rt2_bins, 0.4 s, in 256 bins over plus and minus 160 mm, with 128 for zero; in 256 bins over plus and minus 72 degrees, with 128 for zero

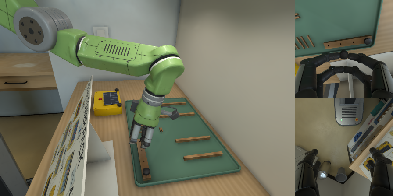R 378 -91 1057, 0 0 -100, 0 100 0, 126, tips 18 -74 147, 18 74 147, -18 74 147, -18 -74 147. L 480 436 878, -18 -17 -97, 68 -73 0, 15, tips 18 15 130, 18 -16 130, -18 -6 130, -18 6 130. Base. Camera 744 175 1237, -58 65 -49, 73 68 5

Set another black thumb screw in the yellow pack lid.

0 128 128 128 128 128 128 0 128 128 128 128 128 128 128 128 128 128 128 128 93 150 141 128 128 197 254 128 128 128 128 128 128 128 128 128 128 128 128 128 128 128
